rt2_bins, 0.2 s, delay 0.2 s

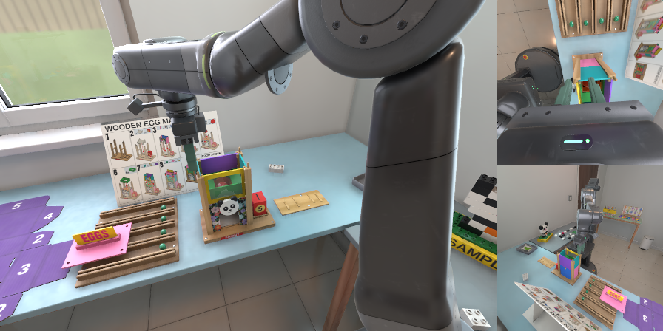R 506 248 1022, 0 0 -100, 100 -1 0, 32. Base. Camera 21 242 1303, 81 -22 -54, -29 -96 -3

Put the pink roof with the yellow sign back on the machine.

0 132 162 110 128 128 128 181 128 128 128
